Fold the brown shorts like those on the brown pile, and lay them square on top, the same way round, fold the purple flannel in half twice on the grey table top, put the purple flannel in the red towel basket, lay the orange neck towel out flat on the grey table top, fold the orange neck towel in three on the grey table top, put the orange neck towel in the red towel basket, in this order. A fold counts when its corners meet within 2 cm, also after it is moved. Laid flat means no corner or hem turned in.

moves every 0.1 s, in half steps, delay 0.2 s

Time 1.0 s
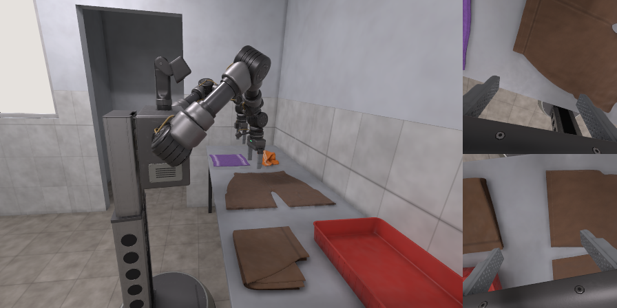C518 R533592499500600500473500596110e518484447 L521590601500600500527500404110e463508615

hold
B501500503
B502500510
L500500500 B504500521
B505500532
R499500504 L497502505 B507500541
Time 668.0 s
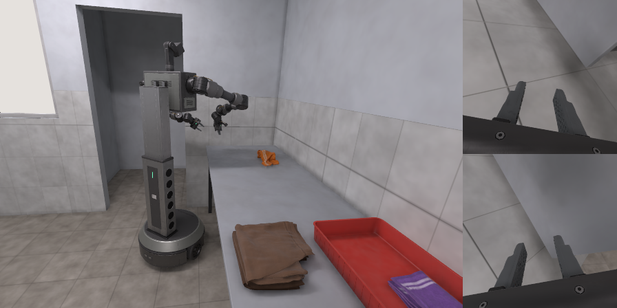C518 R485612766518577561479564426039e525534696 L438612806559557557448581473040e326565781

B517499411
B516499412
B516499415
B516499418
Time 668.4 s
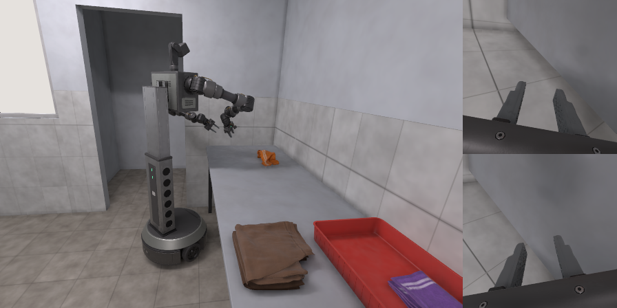C518 R513612743533577555461564434039e534533664 L477612793572557540442581488040e362565798

B515499420
B514499422
B514499428
R498498500 L498498500 B513499432
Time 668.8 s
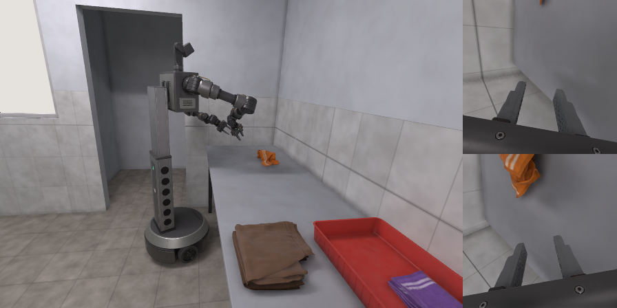C518 R532612715545577546447564445039e534533634 L509612773579557522441581502040e399565805

B512499438
B511499443
B510499448
B508499455
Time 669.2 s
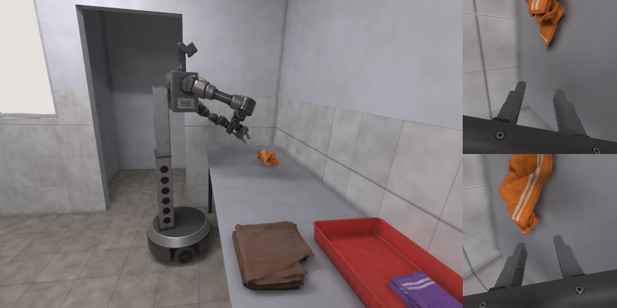C518 R542612690553577536437564456039e528533610 L531612751582557506442581513040e430565803

L498500502 B507499462
R498500502 L498498502500498500500 B507499469
B505500475
L498500502 B504500482
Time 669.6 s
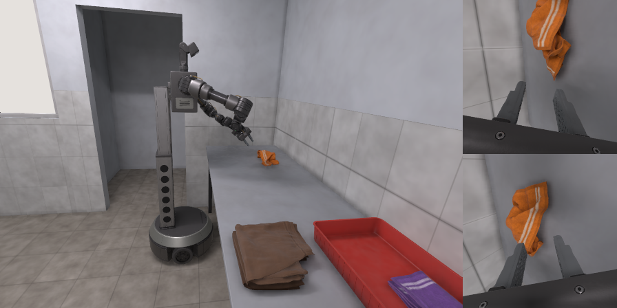C518 R546612673557577529432564465039e522533593 L543612735582557496445581520040e451565799

R498500502 B502500489
R498498502
hold
hold
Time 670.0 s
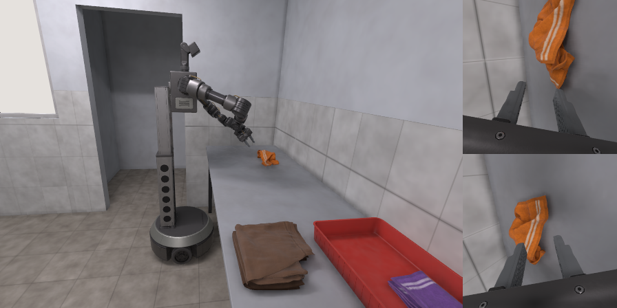C518 R548612667558577526430564468039e518534587 L547612729582557492445581522040e460565796

hold
L500500500
hold
hold
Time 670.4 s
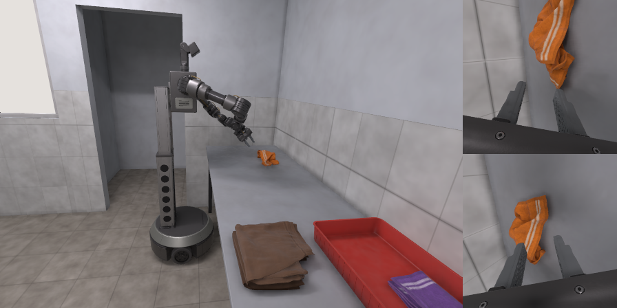C518 R547612667558577526430564468039e518534587 L547612729582557492445581522040e460565796

hold
L502506500502500498500
L507514496503500495500
L514530491504502489500
L522544489507504484500
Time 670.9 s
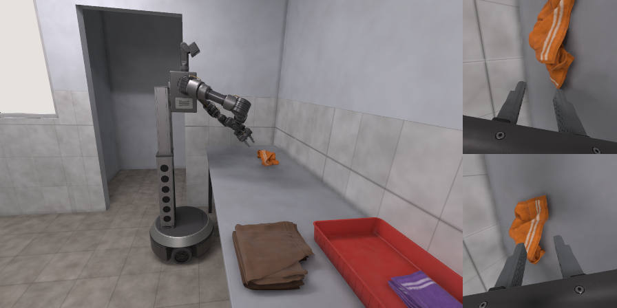C518 R547612667558577526430564468039e518534587 L547613729582557493446581522040e460565796

L528558488510504480500
L532562487511504475500
L534566485513504473500
L532566485513504473500
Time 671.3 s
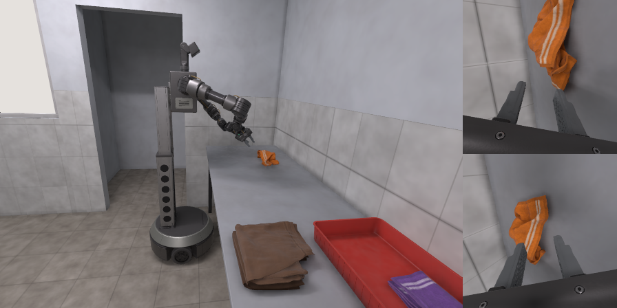C518 R547612667558577526430564468039e518534587 L551620727586550493454584527040e462569790

L529560484511504475500
L524552487510504480500
L518538490507502484500
L511524496504500491500
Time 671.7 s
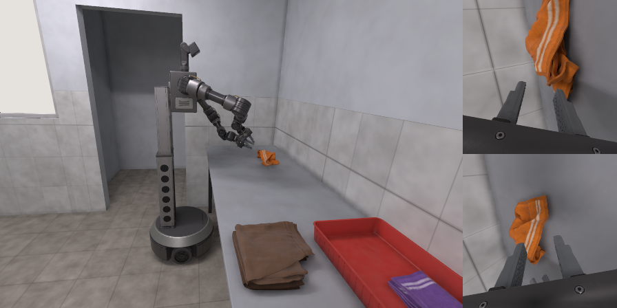C518 R547612667558577526430564468039e518534587 L557633724594535494470588535040e463577775

L505512497
hold
L498500500500500500500
L498500500
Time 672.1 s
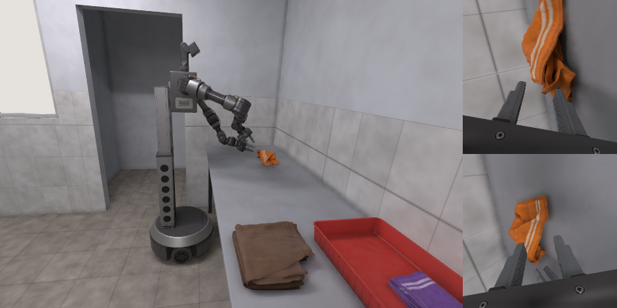C518 R547612667558577526430564468039e518534587 L560638723596528494477589539040e462581766

hold
L502500498
L503502495502500502500
L508504488507498505500
